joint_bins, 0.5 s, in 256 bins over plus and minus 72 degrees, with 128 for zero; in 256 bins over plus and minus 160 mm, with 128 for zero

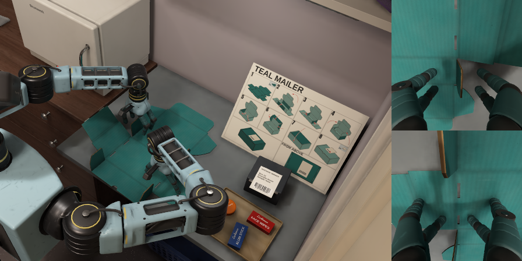R joints 84 45 -101 107 -106 73 158, 471 -161 17, 15 -1 -99, 4 100 0, 112, tips 19 -67 132, 19 67 132, -19 28 131, -19 -28 131. L joints 81 5 -88 49 -97 85 131, 580 45 45, 0 0 -100, 4 100 0, 70, tips 19 43 130, 19 -43 129, -19 -43 129, -19 43 130. Torso joints 697. Base. Camera -191 -603 1139, 59 32 -74, 55 -83 9

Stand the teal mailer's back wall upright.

128 128 128 128 128 128 128 233 128 128 128 128 128 128 128 128 128 128 128 128 128 128 128 128 128 128 128 106 128 115 130 128 135 130 128 134 131 128 121 130 128 128 128 128
